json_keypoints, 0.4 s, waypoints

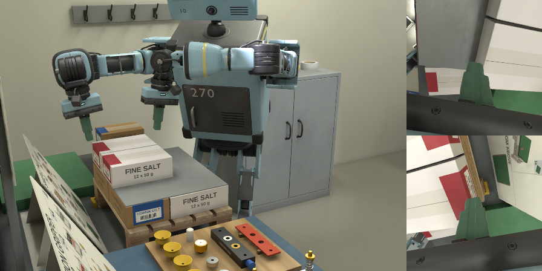R 611 -262 1025, -7 12 -99, 64 -76 -14, 0. L 463 -101 1026, 10 -10 -99, 64 -75 14, 0. Base. Camera 1767 434 1453, -91 -27 -31, -28 96 -1
{"right": {"points": [619.6, -277.0, 1143.4, 604.7, -254.8, 1026.0, 617.4, -270.0, 1023.2]}, "left": {"points": [451.6, -88.5, 1145.1, 469.9, -108.6, 1027.8, 457.0, -93.5, 1024.9]}, "base": [0.0, 0.0, 0.000]}

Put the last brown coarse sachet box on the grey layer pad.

{"right": {"points": [602.1, -222.0, 1154.4, 581.5, -205.6, 1036.9, 597.9, -216.7, 1034.2]}, "left": {"points": [376.9, -79.3, 1154.6, 399.8, -94.0, 1037.3, 383.1, -82.9, 1034.4]}, "base": [0.0, 0.1, 0.000]}
